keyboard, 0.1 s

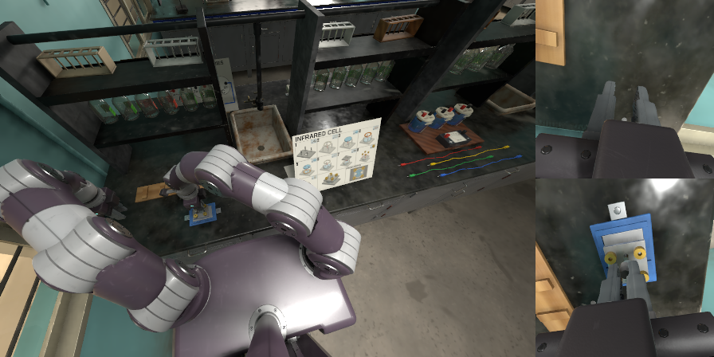R -284 700 308, 0 100 1, 24 1 -97, 10. L -582 674 265, 1 100 -1, 26 -1 -97, 24. Base. Camera 786, 0 84 54, 100 0 0

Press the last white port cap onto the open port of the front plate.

R> f4 x10
